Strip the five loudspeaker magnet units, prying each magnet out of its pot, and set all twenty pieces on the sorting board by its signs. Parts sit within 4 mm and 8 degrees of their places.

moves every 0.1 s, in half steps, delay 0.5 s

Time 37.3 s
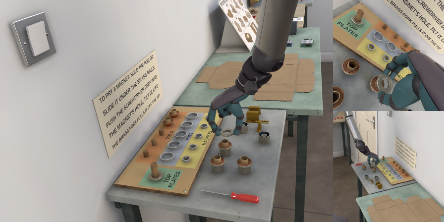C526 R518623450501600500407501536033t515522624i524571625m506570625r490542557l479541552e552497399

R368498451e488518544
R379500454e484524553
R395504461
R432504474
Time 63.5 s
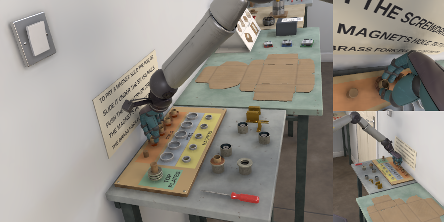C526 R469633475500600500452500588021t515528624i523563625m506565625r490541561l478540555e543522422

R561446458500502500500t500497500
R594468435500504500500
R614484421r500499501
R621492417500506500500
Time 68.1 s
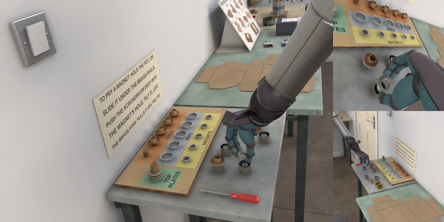C526 R527626431501600500455500589033t515521624i524570625m506570625r490540561l479539555e563503359

R381498506501454502500t501510498r500501499l500501499
R382498503501454502500r500501499l500501499
R382500503500454500500r500501498
R385500504498454501500t501509498i499495499l500500499
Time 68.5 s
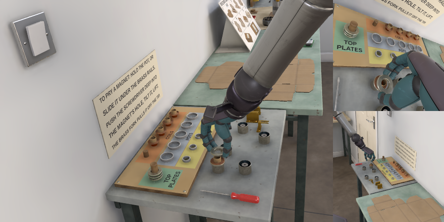C526 R510623431501600500436501577033t515522624i524570625m506570625r490541558l479540553e558502368

R396502507498460501500
R412502507499466503500
R442500503499478503500
R469498502
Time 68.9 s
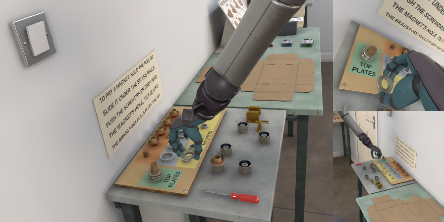C526 R490624432501600500419501558033t515522624i524570625m506570625r490542557l478542552e552502383

hold
hold
R503498501
hold
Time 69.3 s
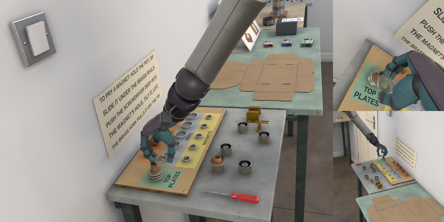C526 R474625432501600500408501539033t515522624i524570625m506570625r490543556l478542551e549502406

hold
R505500501
R505502501
R505510501
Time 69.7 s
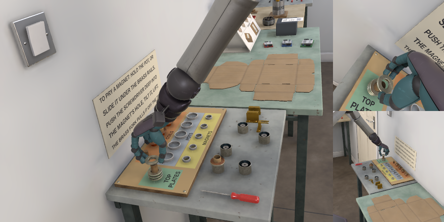C526 R471624432501600500407501536033t515522624i524570625m506570625r490543556l478542551e549502408

R504520500
R503534501
R503542501e480546456
R503534501
R503518501
hold
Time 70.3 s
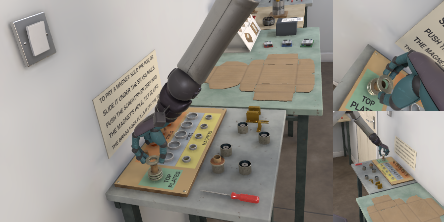C526 R471625432501600500407501536033t515522624i524570625m506570625r490543556l478542551e548504407

hold
hold
Rt500507499i500496500
Rt500502500i500499500m500499500
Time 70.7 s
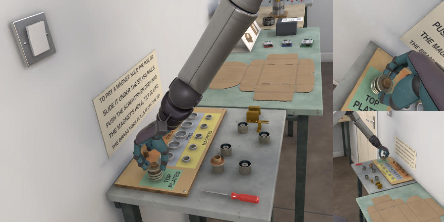C526 R471632432501600500407501536033t515522624i524570625m506570625r490543556l478542551e546509401

Rt500499500i500501500m500501500
Rt500497500i500503500m500503500
Rt500495500i500505500m500505500
Rt500495500i500505500m500507500r500500503l501498502
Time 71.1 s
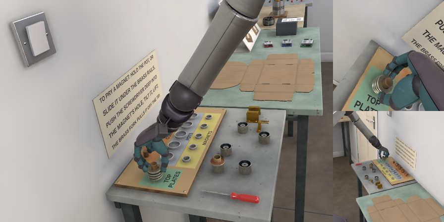C526 R471632432501600500407501536033t515522624i524571625m506570625r490543556l478542551e545510401

Rt500497500m500505500r500499504l500499503
Rr500498507l501498506
R504494500t500507500i500494500m500495500r500498508l501499507
R509470500t500506500i500494500
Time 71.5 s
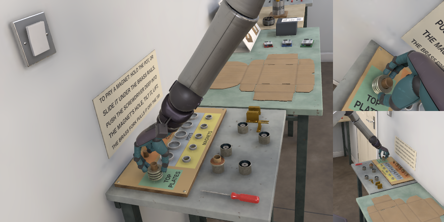C526 R471632432501600500407501536038t515520624i524573626m506572625r490543556l478542551e545510401

R519444501t500506500i500494500m500495500
R553442504m500498499e529442479
R591456506m500498500e527456427
R624476507t500503499i500498499m500498499e524478389
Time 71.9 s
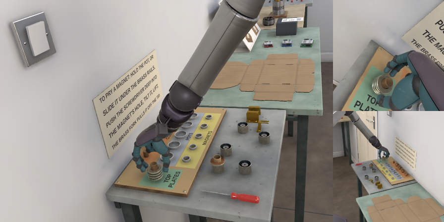C526 R471632433501600500407501536044t515517624i524576626m506577626r490540563l479539557e545510401

R637482509t500501500i500500499m500499500e523490390
R643486513i500501500e524494408
R644486514e522494430
R630490511e518496451
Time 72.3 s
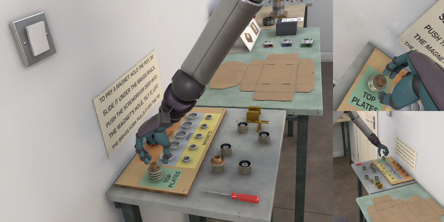C526 R475625433501600500407501536033t515523624i524570626m506572625r490540566l479539560e548503402

R611492508e513496467
R575496506e507498480
R541498504
hold
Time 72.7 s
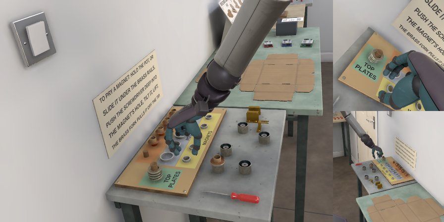C526 R499622434500600500407500536032t515524624i524571625m506571625r490540566l479539560e553500381

hold
hold
R501524502
R498548501
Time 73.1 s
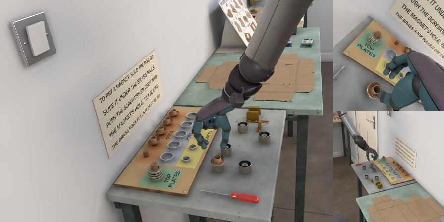C526 R514621435500600500407500536032t515524624i524571625m506571625r490540566l479539560e555500377

R498564501
R500558500
R503538501
hold
hold
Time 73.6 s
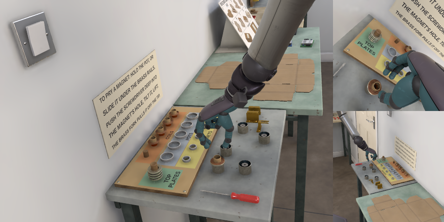C526 R514623435501600500407501536032t515524624i524571625m506571625r490540566l479539560e553503377

Rt500505500i500495500m500496500
hold
Rt500505500i500495500m500496500
Rt500505500i500494500m500495500
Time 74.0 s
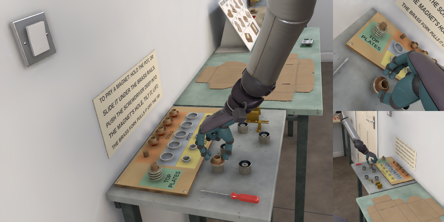C526 R514631435501600500407501536032t515524624i524571625m506571625r490540566l479539560e550510376

hold
Rt500502500i500494500m501500500
Rt500499500i500494500
Rt500503499i499498499m500498499
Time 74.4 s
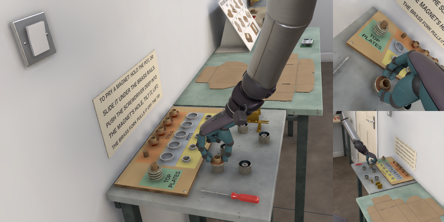C526 R514632435501600500407501536025t515527624i524567626m506568625r490540566l479539560e550511376

Rt501507498i499497498m499496499r500500499l500500499
Rt501510498i499497498m499495499r500500497l500500497
R503496501
R503478501r500500497e510482497
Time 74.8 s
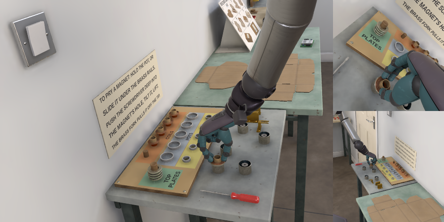C526 R513632435500600500407500536020t515529625i524562626m507566626r490540566l479539560e550510376

R498456504500502500500r500500497l501501498e518460503
R474440515500512500500l501501498
R443438530500524500500r500500497l501501498
R410456544500536500500r500500497l500500498
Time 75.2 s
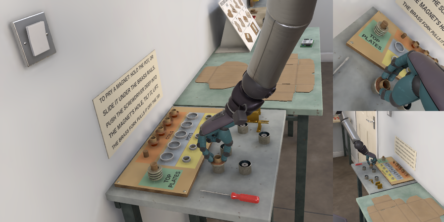C526 R514632435501600500407501536020t515529625i524562625m506566626r490540564l479539558e550510376

R388474555500544500500
R378490561500548500500r500501498l500501498
R373494563501550502500
R373496563501552502500
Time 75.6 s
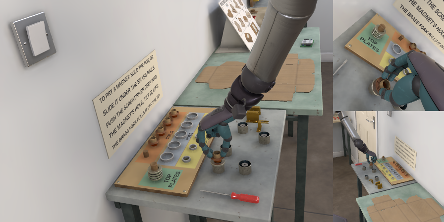C526 R512626436501600500408501539020t515529625i524562625m506566626r490540561l479540555e553503378

R373496563501552502500r500501499
R374496562501552502500e468566594
R381500559501548502500e466584577
R410518544500538500500
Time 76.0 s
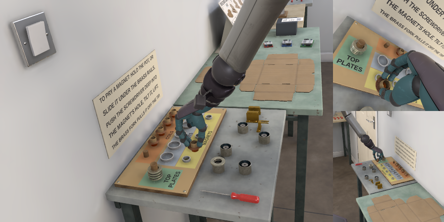C526 R494622444501600499419501559020t515529625i524562625m506566626r490541558l479541553e551499394

R443534530500526500500
R476534514
hold
hold
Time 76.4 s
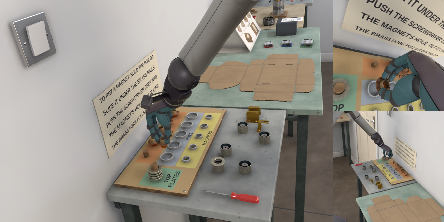C526 R473622454501600500439501580020t515529625i524562625m506566626r490542557l479541552e547507410

hold
hold
R499500503
R499504505
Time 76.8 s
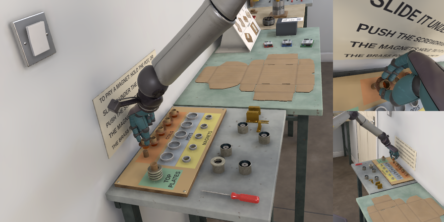C526 R463626459501600499452501588020t515529625i524562625m506566626r490542557l479541552e543517414

R499510505
R500520504
R501530502
R503536501
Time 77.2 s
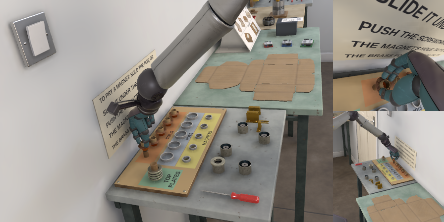C526 R463627459501600500452501588020t515529625i524562625m506566626r490542557l479541552e543518414

R504530502i499496499r499501500
hold
R502508503
hold
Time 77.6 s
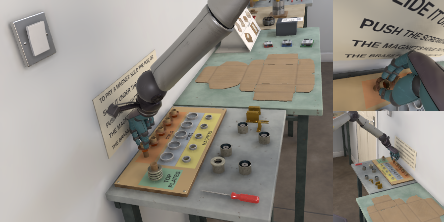C526 R462629460501600500452501588016t514531625i524561625m506563625r490542557l479541552e542520415

hold
R502500503i500499500
Rt501506498i500501500m500502500r500499502l501499501
Rt501500499i500506501m500505501r500499504l501498503
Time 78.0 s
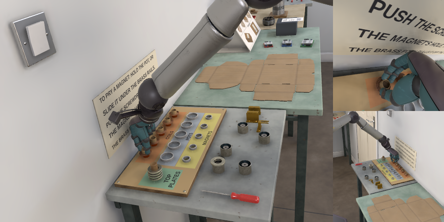C526 R463633460501600499452501588015t514530625i523559625m506561624r490542557l479541552e542523414

Rt501496500i500509501m500507501l501498506
Rt501496500i500510501
Ri501509501r500500502
Rt501498500i500503500r500500502l500500502
Rr500500502
R504494500i500499500r500500502
